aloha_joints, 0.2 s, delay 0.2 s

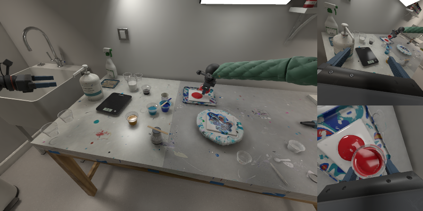R joints 100 28 -118 78 -102 52 -14, 1024 -166 70, 47 -2 -88, 84 -32 45, 65. L joints -5 51 40 108 -73 71 -35, 628 655 264, 73 -63 -25, -63 -77 11, 110. Torso joints 614. Camera 146 20 585, 76 14 -63, 18 -98 0
[-0.087, 0.884, 0.704, 1.886, -1.267, 1.238, -0.608, 1.00, 1.743, 0.494, -2.067, 1.355, -1.772, 0.900, -0.236, 0.59, 0.614]

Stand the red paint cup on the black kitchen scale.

[-0.087, 0.884, 0.704, 1.884, -1.266, 1.238, -0.610, 1.00, 1.655, 0.577, -1.923, 1.330, -1.551, 0.791, -0.381, 0.58, 0.614]
